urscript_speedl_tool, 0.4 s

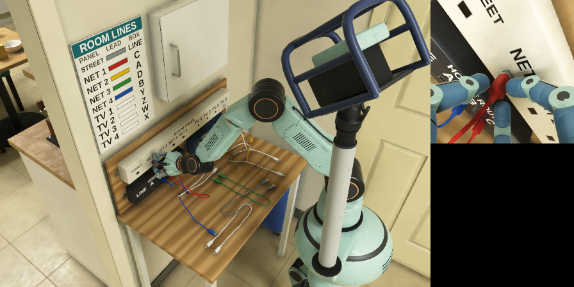R -232 991 1054, -69 49 53, 34 -43 84, 21, tips 0 -23 146, 11 6 145, -17 10 146. Base. Camera 1200, 0 64 76, 100 1 0

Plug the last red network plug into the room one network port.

speedl(in_tool([-0.007, -0.003, -0.006, 0.02, 0.00, -0.04]), a=5)
rq_move(211)
set_thumb([0.000, 0.012, -0.001])
set_index([-0.007, -0.003, 0.000])
set_middle([0.003, -0.003, 0.001])
set_base([0.000, 0.000, 0.000])
